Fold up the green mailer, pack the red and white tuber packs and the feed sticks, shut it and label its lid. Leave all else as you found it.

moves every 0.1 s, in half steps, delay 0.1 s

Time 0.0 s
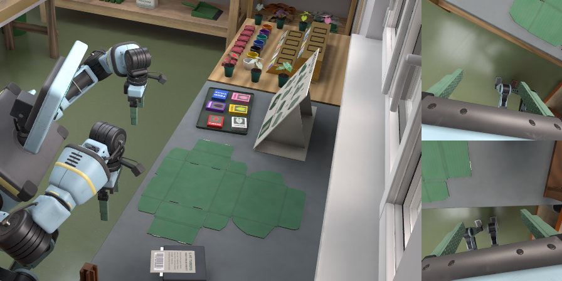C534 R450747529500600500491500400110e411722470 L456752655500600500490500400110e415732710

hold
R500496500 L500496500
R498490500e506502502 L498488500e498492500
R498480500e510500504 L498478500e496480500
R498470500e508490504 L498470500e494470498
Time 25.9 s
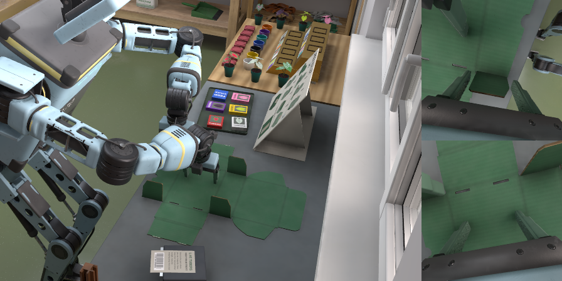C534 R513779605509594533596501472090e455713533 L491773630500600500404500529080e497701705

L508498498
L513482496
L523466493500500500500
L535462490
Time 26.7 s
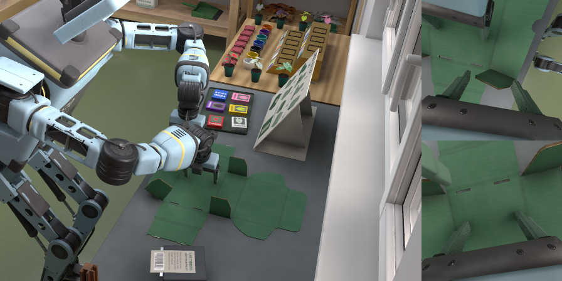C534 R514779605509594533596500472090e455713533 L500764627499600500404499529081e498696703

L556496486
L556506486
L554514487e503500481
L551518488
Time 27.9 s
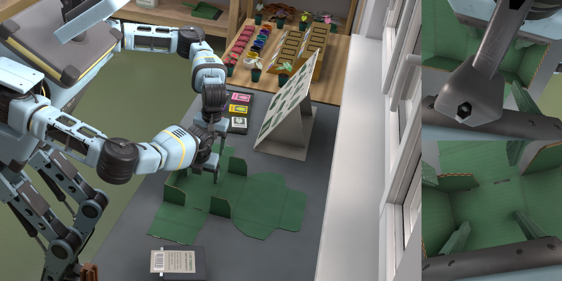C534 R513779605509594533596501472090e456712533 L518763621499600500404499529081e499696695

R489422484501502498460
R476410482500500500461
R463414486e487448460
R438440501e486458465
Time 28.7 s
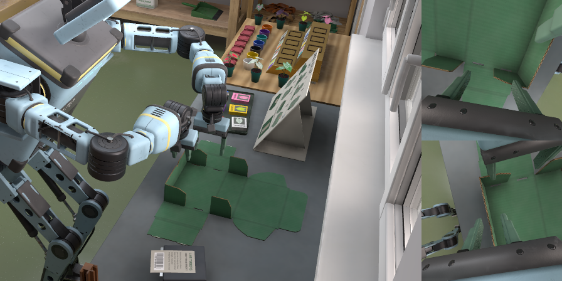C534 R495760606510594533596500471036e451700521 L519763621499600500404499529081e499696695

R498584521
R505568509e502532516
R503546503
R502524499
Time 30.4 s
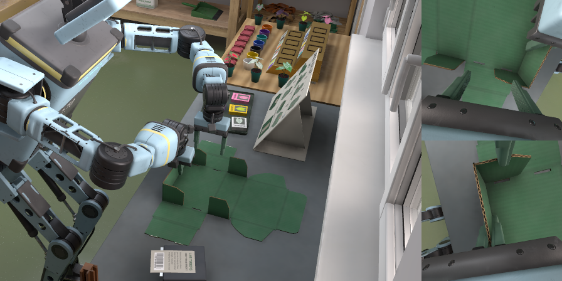C534 R494778610510594533596500471003e452711526 L520761621499600500404499529080e499696695

R498502501 L575486472499504498500
R500508500 L588494467500504500500
R500512500 L589498469500504500500e497500424
R500518500 L570524476
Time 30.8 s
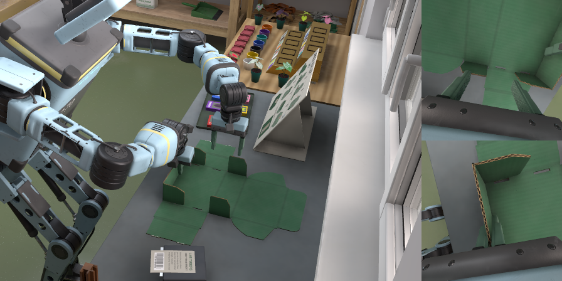C534 R494778610510594533596499471003e452711526 L536758615499600500405499532080e500695685

R500524500 L548560484
R500526500 L525576493
L512568497
L498544501
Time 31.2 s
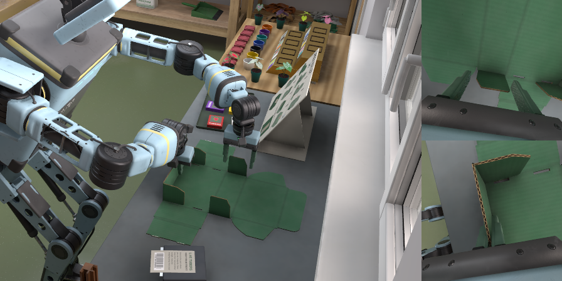C534 R494778610511594533596499471003e452711526 L544769612500600500406500533080e498701673

L487520504
L489506505
L497502503
L495488504
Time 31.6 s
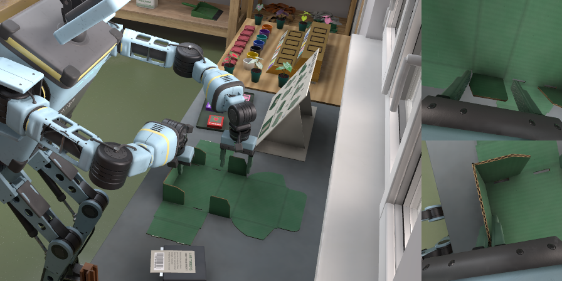C534 R494778610511594533596499471003e452711526 L542773613500600500406500533080e498704674

L487468504e506474521
L477460507
L470464511
L460472513
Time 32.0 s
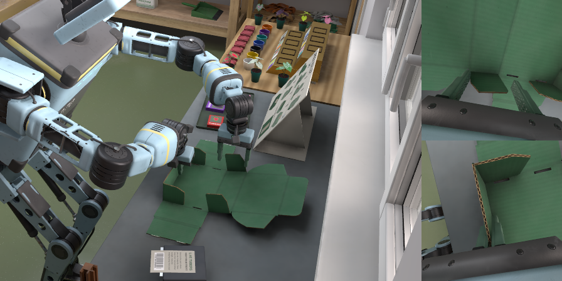C534 R494778610511594533596499471003e452711526 L539767614501600499405501533082e499700679

L454478515
L451490516
L449498519
L449508519e500496529
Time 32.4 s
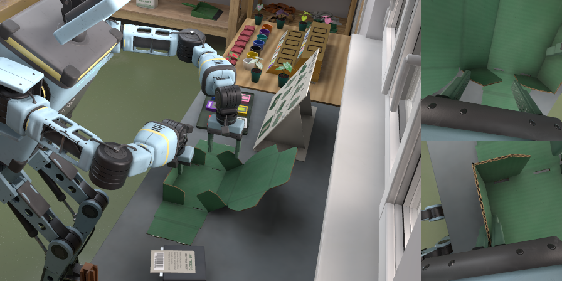C534 R494778610510594533596499472003e452711526 L530761617503600499406503533081e500696687

L449516519
L455522517
L466524514502500508466
R502522499 L481526507
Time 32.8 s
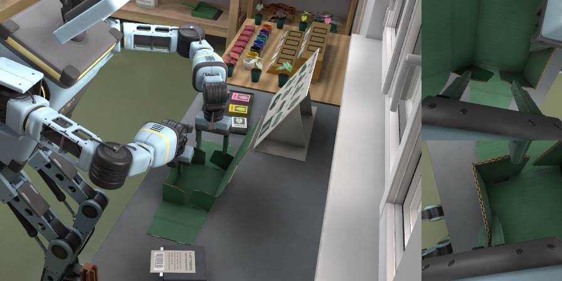C534 R494778610511594533596499472003e452711526 L520761620503600499406503533081e499695694

R502518499 L495526504504500505500
R502512499 L501524502
R500506500 L504522501501500502500
L504522501
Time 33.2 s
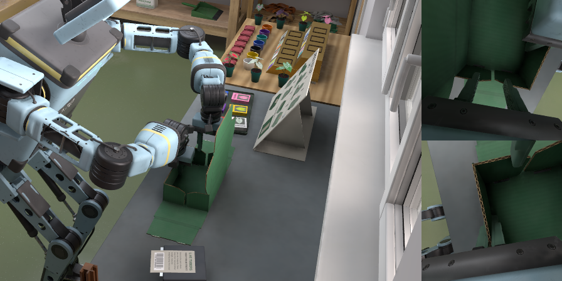C534 R494778610509594534596501472003e452711526 L518763621500600500406500533048e499696695

R500504500
hold
hold
R500504500499500498522
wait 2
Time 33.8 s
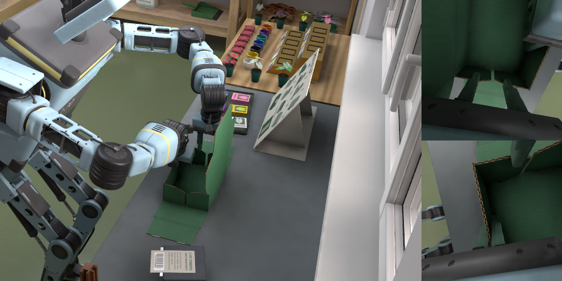C534 R494778610509594533596501472003e452711526 L518763621500600500406500533047e499696695

hold
R503496497499502498500
R503480497
R503458495
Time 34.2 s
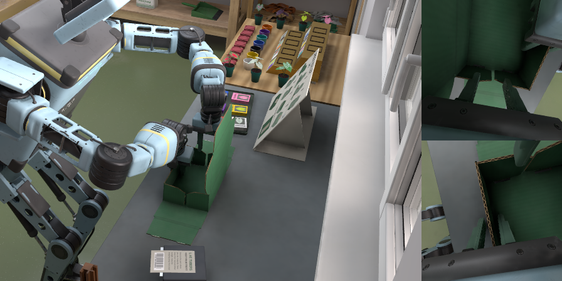C534 R494778610510594533596500471025e452711526 L518763621501600500406501533046e499696695

R500432494500502500500e503454489
R499414488498506501475
R495416476499510502500
R493434462497516503500
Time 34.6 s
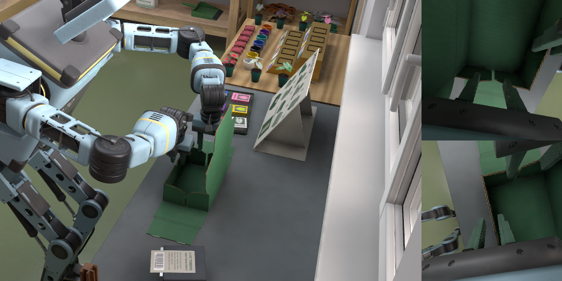C534 R493764609511594532595499469019e452702523 L518763621501600500406501533046e499696695

R494464448493526504500
R491488438491532507500
R489500432491534507500
R491502430491536505500e471484464
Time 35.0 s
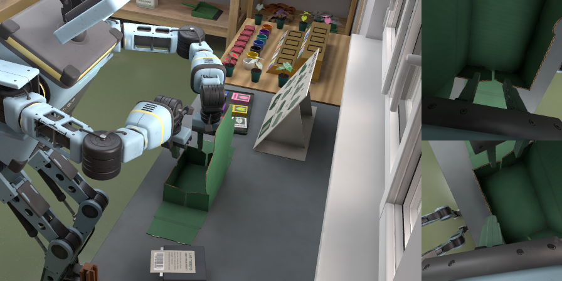C534 R491754598514596526588500452000e448696516 L518763621501600500406501533046e499696695

R490504428491536505500e472482468
R490502428491536505500
R490502428491536507500
R491502430490534507500
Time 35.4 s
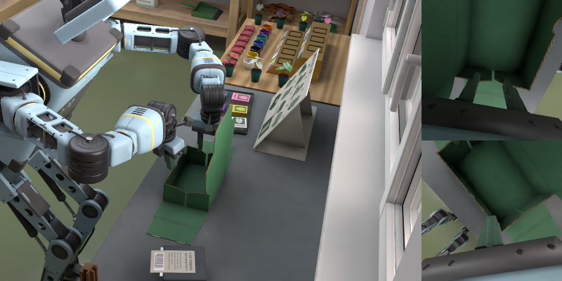C534 R488754582516598515571499430000e441693508 L518763621501600500406501533046e499696695

R491504430489534505500
R492504429491536505500
R492506429491536507500e473490479
R491506430490534507500
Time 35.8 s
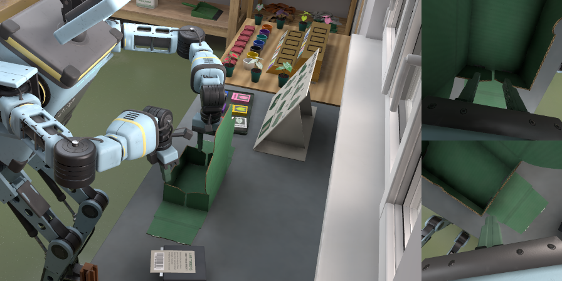C534 R486754567515599503550495414000e435692502 L518763621501600500406501533046e499696695

R492504429489534505500
R492506429491536505500
R494508435491536505500
R498514440491534505500
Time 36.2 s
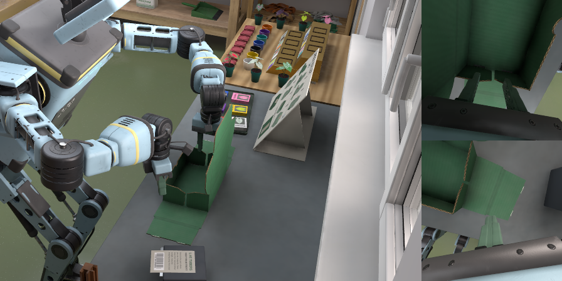C534 R483755551510599493526490404000e428691497 L518763621501600500406501533046e499696695

R505522443489534505500
R513532442490536507500e502504501
R519540449491536507500
R523544456491534505500
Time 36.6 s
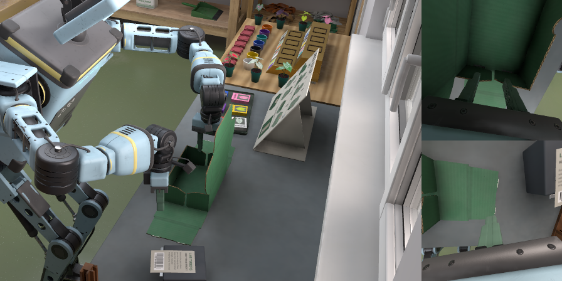C534 R484760538503599483500483401000e427692496 L518763621501600500406501533046e499696695

R522546460491534505500
R519542465491532505500
R514536475492522502500
R510534485496514501500
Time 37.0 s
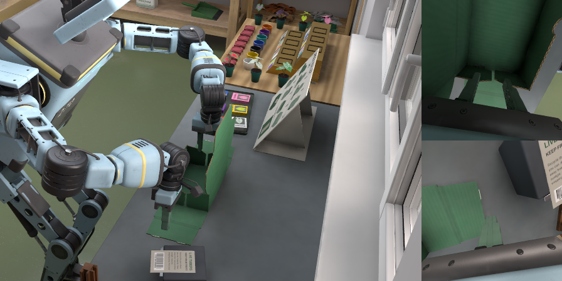C534 R488769530494597477475476406000e431696499 L518763621501600500406501533046e499696695

R510538491
R507542494
R505542496e506514507
R504534499
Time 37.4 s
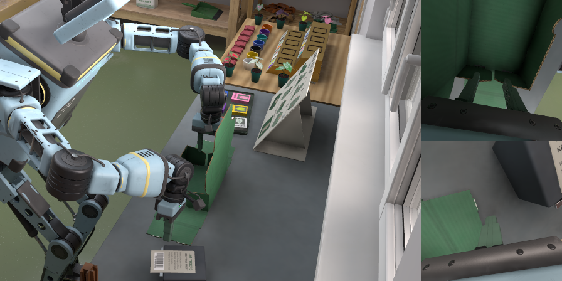C534 R489777527492597476469474408000e432701500 L518763621501600500406501533046e499696695

R502518501
R502512499500500500500
hold
hold
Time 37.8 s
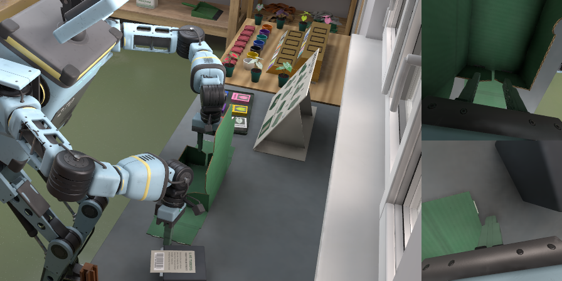C534 R489780527492597475469474408000e433701501 L518763621501600500406501533046e499696695

R513508511500496500500
R522502521500494500500
R522502521
R510500507504498499500
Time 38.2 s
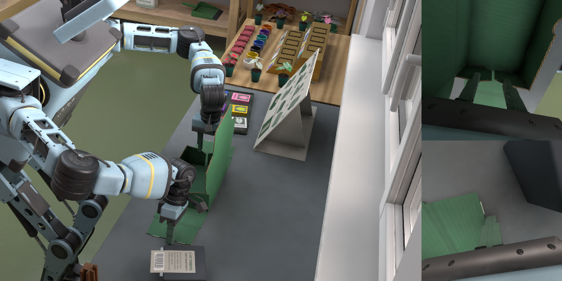C534 R492780529492596475472473408000e435702503 L518763621501600500406501533046e499696695

R505492503513498494500
R505480503523500492500
R505470505526500490500
R506468507527500492500
